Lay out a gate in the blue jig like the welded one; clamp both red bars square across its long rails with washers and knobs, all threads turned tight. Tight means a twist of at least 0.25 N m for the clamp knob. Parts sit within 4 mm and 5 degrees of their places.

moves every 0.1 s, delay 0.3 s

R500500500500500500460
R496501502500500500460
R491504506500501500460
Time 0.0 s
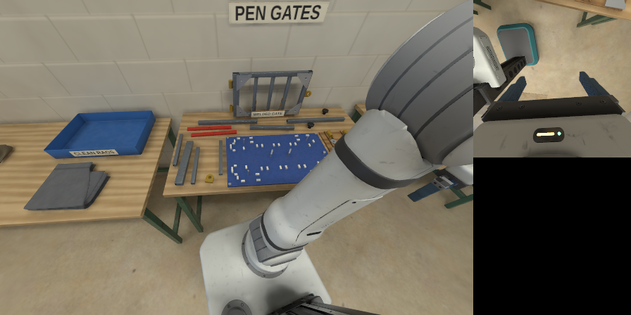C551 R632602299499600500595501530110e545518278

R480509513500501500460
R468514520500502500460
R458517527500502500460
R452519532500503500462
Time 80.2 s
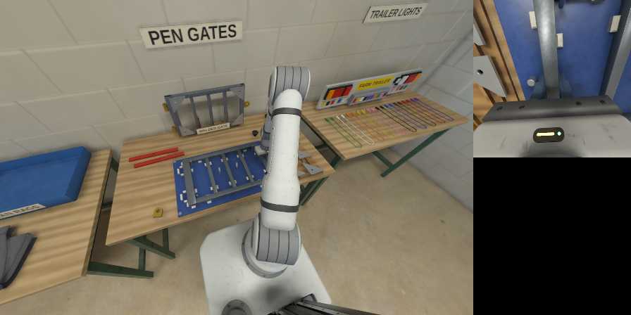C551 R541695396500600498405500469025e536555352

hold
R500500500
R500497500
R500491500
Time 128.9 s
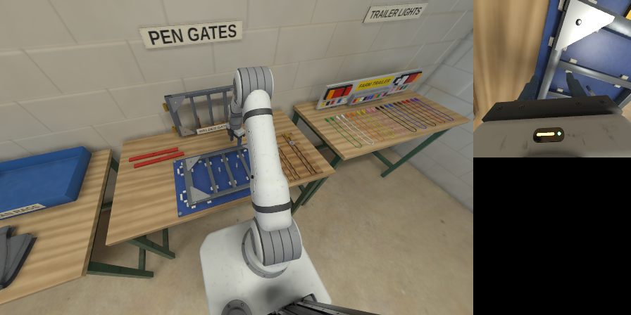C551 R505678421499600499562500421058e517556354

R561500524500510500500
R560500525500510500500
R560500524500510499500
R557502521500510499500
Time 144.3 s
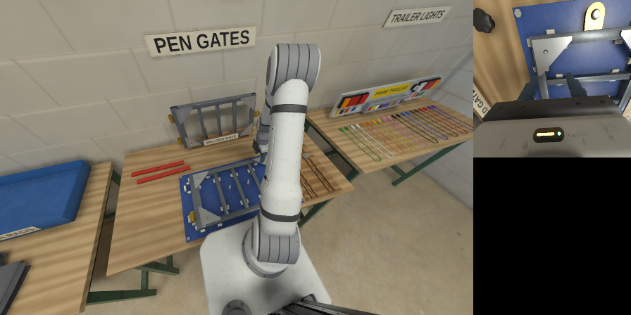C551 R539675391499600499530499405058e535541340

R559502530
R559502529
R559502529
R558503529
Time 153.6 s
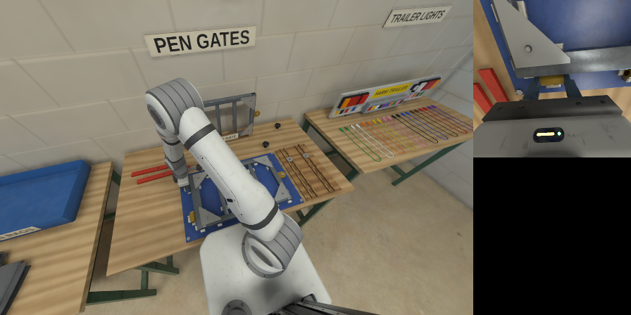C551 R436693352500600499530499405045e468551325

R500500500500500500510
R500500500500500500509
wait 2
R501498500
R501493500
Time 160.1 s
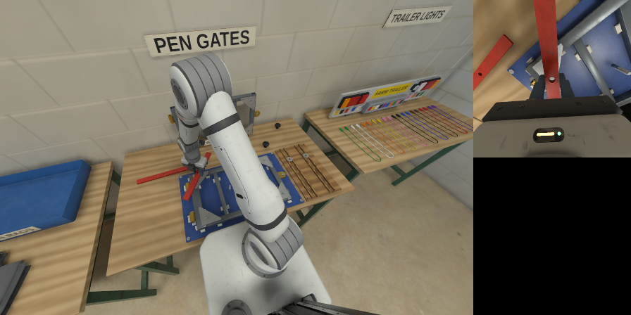C551 R458677360499600499598500482028e488537323

R551499482500479500500
R542500485499483499500
R528502490499489499500
R516502495500494499500
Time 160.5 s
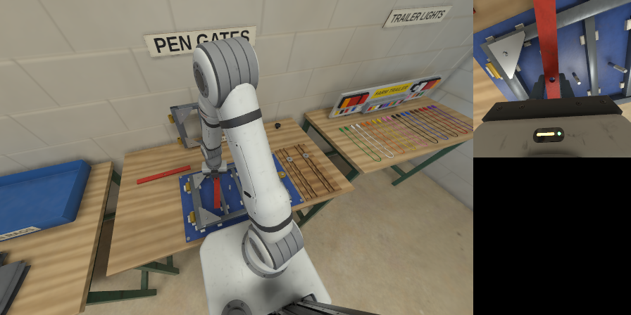C551 R482677351499600500599501516028e500531321

R507501498
R502499499500499500500
hold
hold
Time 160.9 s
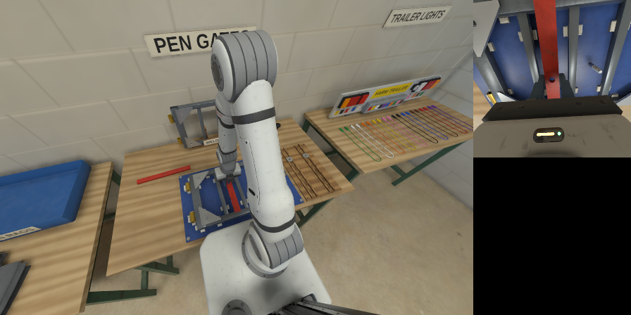C551 R492678348500600500595500531028e504531322

hold
hold
hold
R500501500
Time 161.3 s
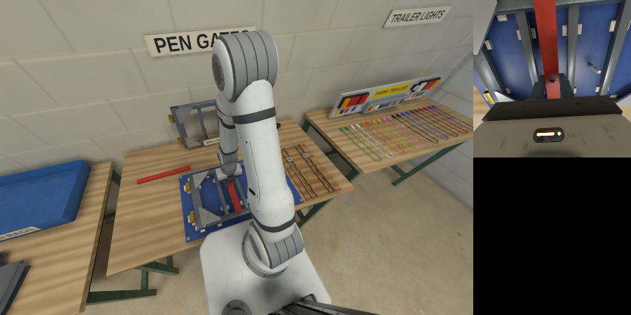C551 R492678348500600499595500531028e504531322

R500504500
R500505500
R500504500
R500504500
R500505500
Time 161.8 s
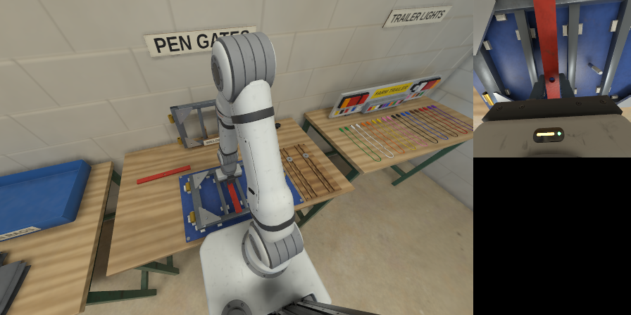C551 R492680348500600499595500531028e503532324

R500509500
R500512500
R500511500
R500508500
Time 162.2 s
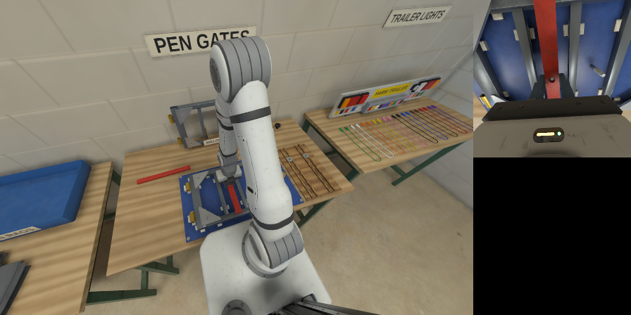C551 R492683348500600499595500531028e502534326

R500505500
R500504500
R500502500
R500501500
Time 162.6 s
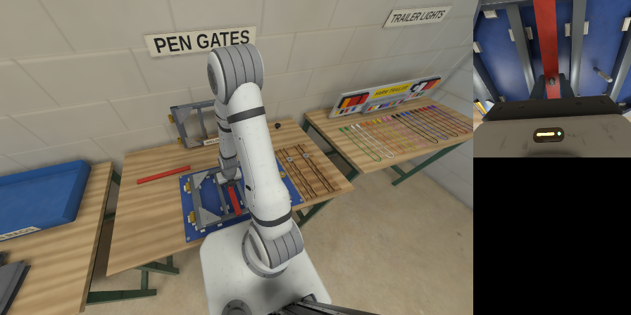C551 R492688348500600499595500531028e500538332

hold
hold
R500501500500500500510
R500501500500500500509
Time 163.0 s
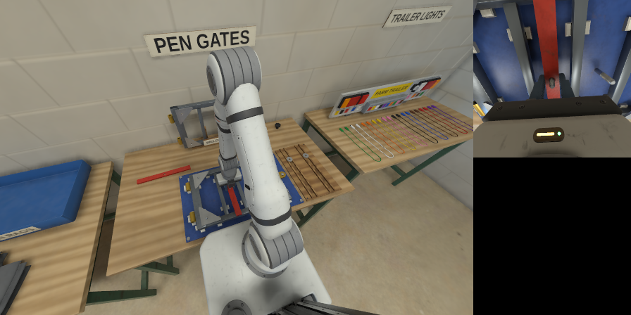C551 R492689348500600499595500531028e499539333

hold
hold
hold
hold
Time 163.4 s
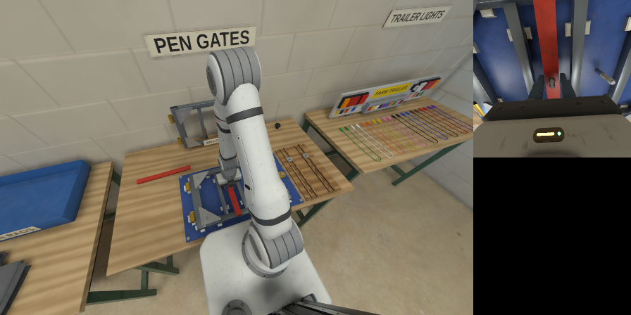C551 R492690348500600499595500531036e499539333

R500496500
R500489500
R497479500500502500500
R492468502500504500500
R478468506500510500500
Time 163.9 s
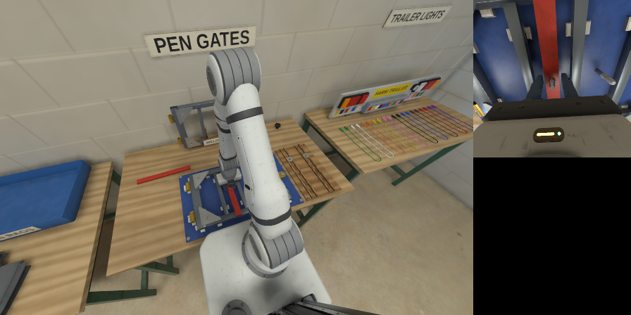C551 R492689348500600499595500531037e499539332

R459478511500519500500
R445490516500525500504
R439496518500527500500
R440499517500527500500
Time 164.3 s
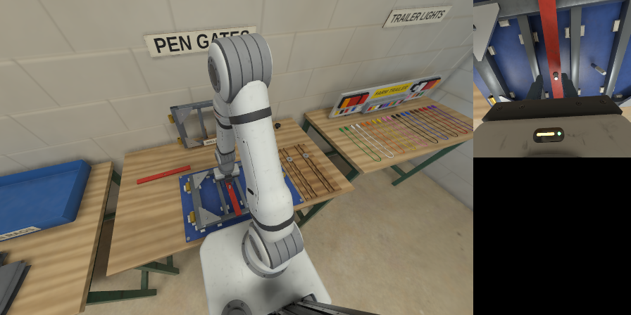C551 R486677350500600500598500521037e499531321

R440500516500527501500
R440500517500528501500
R440500517500528501500
R440500517500528501500
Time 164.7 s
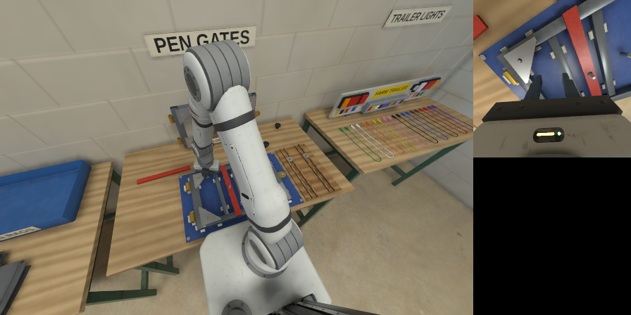C551 R461676357501600500598499483041e487536321

R440500516500527501500
R440500517500527500500
R440500517500527500500
R440502517500528501500
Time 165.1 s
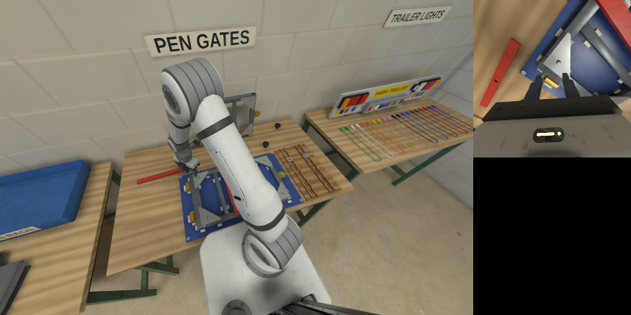C551 R440676363501600499587499450041e478542323

R441504516500528501500
R448511514500524501500
R459520512501519501500
R473524508501513501500
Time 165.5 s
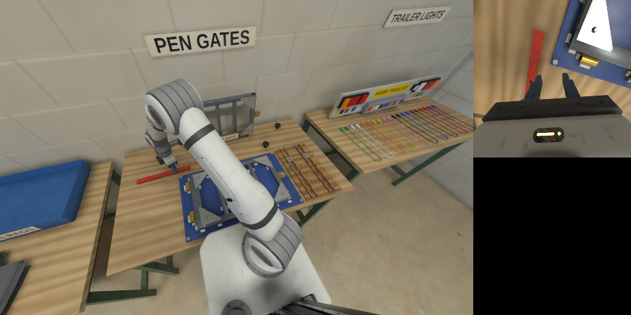C551 R415676370501600499561499421041e466554326

R487519504
R497512501
R500505500500500500500
hold
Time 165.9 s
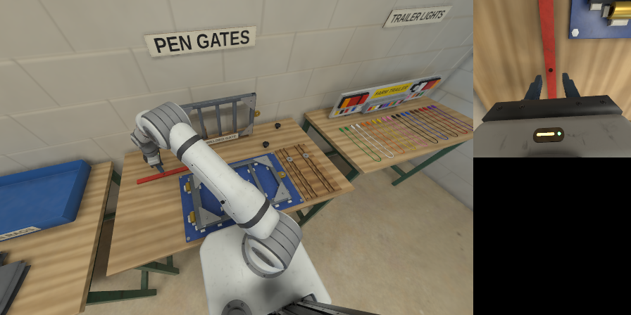C551 R396684375501600499535499406041e455571329

hold
R501499500
hold
hold
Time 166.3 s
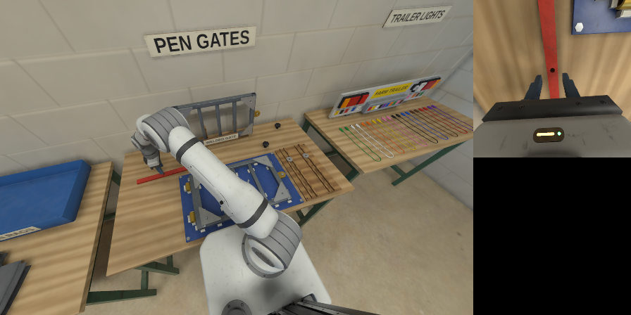C551 R396686375501600499534499406041e455572329

hold
R500506500
R501513500
R501523500
R500528500
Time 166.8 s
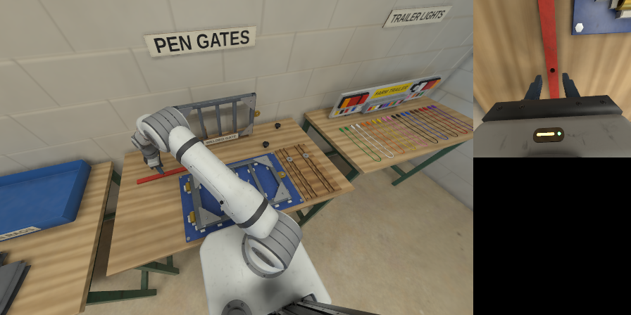C551 R396686376501600499535499406041e455572330

R500524499
R500514500
R500506500
hold
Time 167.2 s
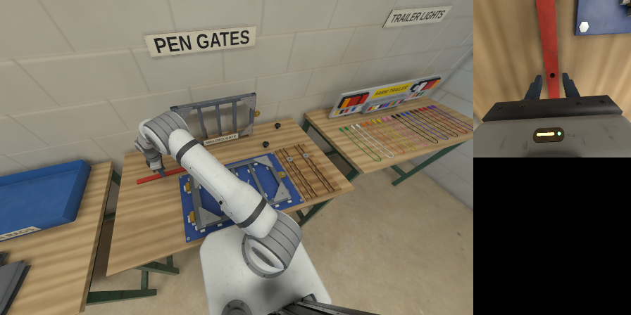C551 R396694375501600499535499406041e453577331

hold
R500499499500500500460
hold
hold
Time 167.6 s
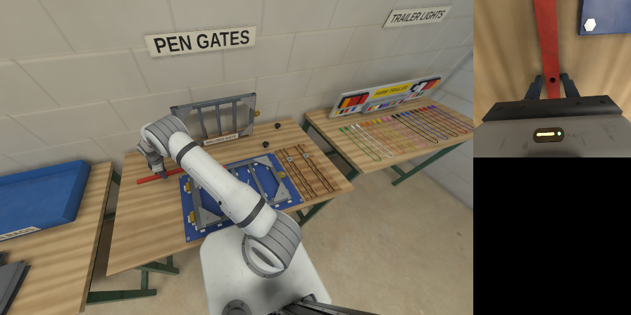C551 R396699376501600499535499406041e452580332

hold
hold
hold
hold
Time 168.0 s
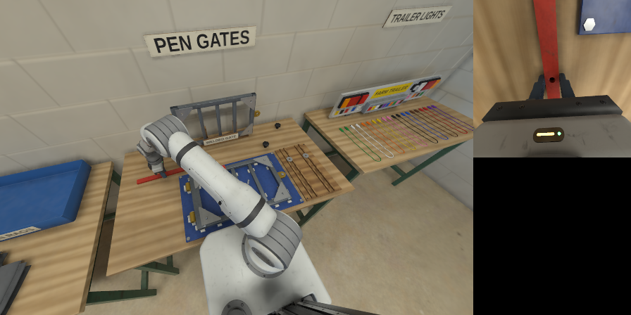C551 R396698375501600499535499406028e452579332

hold
R501493500
R502483500
R506466500500498500500
R514453498500495501500
R530451495501489501500
R547461493500483500500
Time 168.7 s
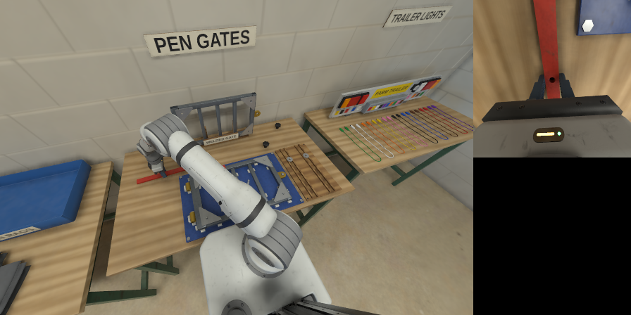C551 R397695375501600499535499406028e454575330

R559477491500479499500
R563490490500478500500
R565496489500477500500
R566497489500477499500
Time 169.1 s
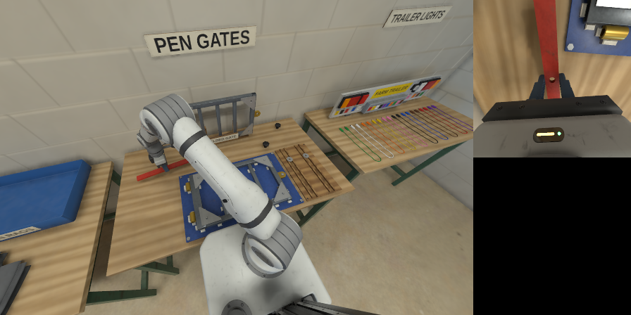C551 R411678373500600499552500415028e466556327

R566498490500477499500
R565498490500477499500
R565498490500477500500
R565498489500477500500
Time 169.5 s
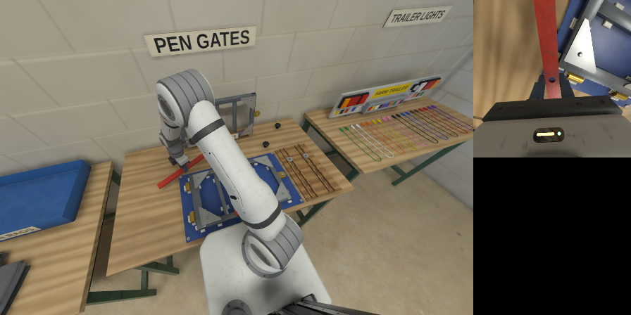C551 R438677369500600500577500437028e479544326

R566498489500477499500
R565498490500477499500
R565498490500477499500
R565498490499477499500
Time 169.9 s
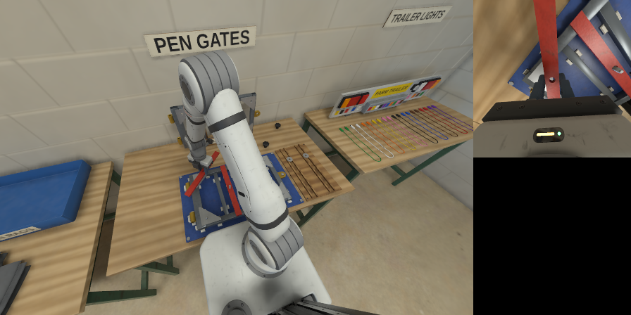C551 R464677364499600500594501466028e492536325

R566498490500477499500
R564499490500478500500
R558500491500480500500
R548501493499483499500
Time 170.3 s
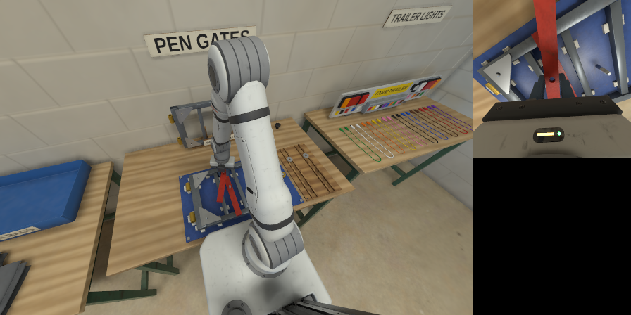C551 R488677360500600499600500496028e503533326

R533501495500489499500
R519502497500494499500
R508501499
hold
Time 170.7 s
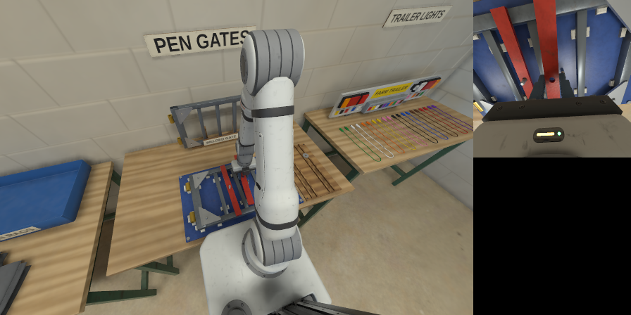C551 R513677356500600499596501527028e518531326

R500498500500500500500
hold
hold
hold
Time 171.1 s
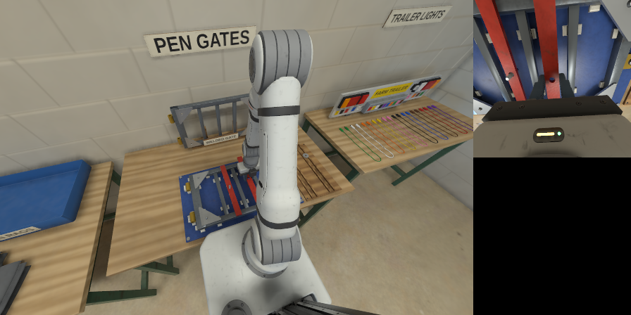C551 R516678355500600499595500530028e520531327

hold
R500501500
R501504500
R501505500
R500504500
R500504500
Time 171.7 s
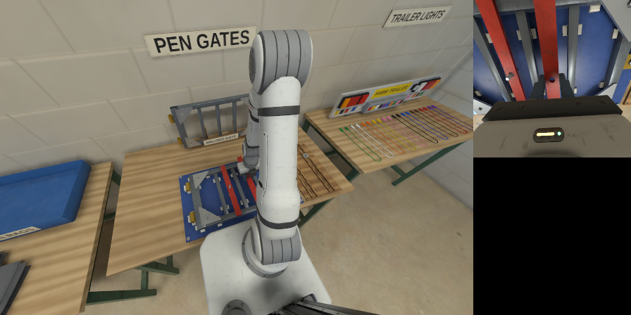C551 R516679356500600499595500531028e519532328

R500505500
R500509500
R500512500
R500511499
